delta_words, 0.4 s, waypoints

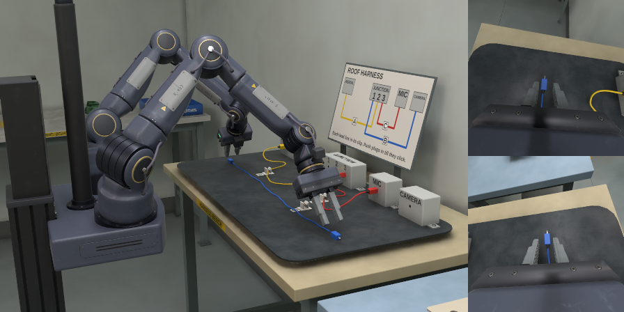R 222 528 1381, 29 79 -54, -93 11 -35, 28. L -24 527 2064, -13 80 59, 93 -10 35, 28. Base. Camera 572, -1 25 97, 100 3 0

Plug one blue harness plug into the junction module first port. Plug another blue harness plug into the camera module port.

R right 4 down 26 near 11 cw 1 L left 3 down 26 away 9 cw 1 B500500500
